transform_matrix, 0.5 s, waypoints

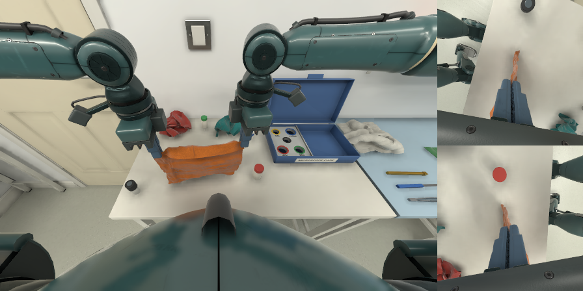R 376 -67 207, -1 2 -100, -99 -15 1, 2. L 340 153 207, 0 0 -100, 99 14 0, 2. Base. Head 0 48. Camera 108 0 489, 67 0 -74, 0 -100 0
right matrix: 0.154 -0.988 -0.011 0.376 -0.988 -0.154 0.015 -0.067 -0.017 0.009 -1.000 0.207; gripper: 0.002
left matrix: -0.138 0.990 0.001 0.340 0.990 0.138 -0.001 0.153 -0.001 0.001 -1.000 0.207; gripper: 0.002
base: 0.000 0.000 0.000
head: 0.000 0.838

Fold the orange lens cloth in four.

right matrix: 0.018 -1.000 -0.013 0.351 -1.000 -0.019 0.008 -0.063 -0.008 0.013 -1.000 0.247; gripper: 0.000
left matrix: -0.003 1.000 0.001 0.347 1.000 0.003 -0.003 0.163 -0.003 0.001 -1.000 0.246; gripper: 0.000
head: -0.002 0.836
